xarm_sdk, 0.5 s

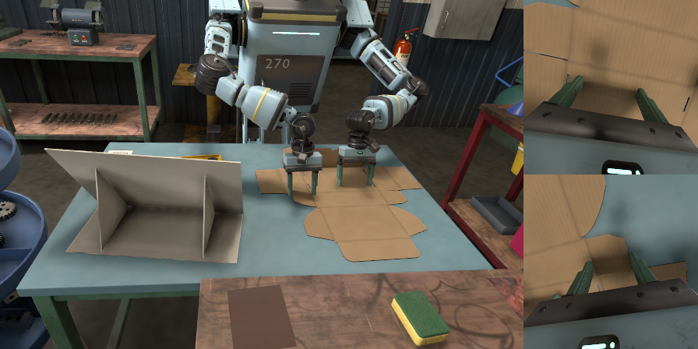R 549 -50 28, 23 4 -97, -8 -100 -6, 63. L 500 150 17, 31 -2 -95, -6 -100 0, 94. Base. Camera 1365 -362 627, -83 18 -53, 18 98 6
right.set_servo_cartesian([548.5, -50.4, 28.4, -176.6, -13.0, -5.4])
right.set_gripper_position(488)
left.set_servo_cartesian([500.3, 149.6, 17.0, -180.0, -18.1, -3.7])
left.set_gripper_position(726)
base.move(0.0, 0.0, 0.0)

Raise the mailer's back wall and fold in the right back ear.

right.set_servo_cartesian([553.4, -25.8, 55.9, -177.0, -3.6, -4.8])
right.set_gripper_position(466)
left.set_servo_cartesian([496.6, 151.7, -5.8, -179.9, -16.7, -4.5])
left.set_gripper_position(734)
base.move(0.0, 0.1, 0.0)
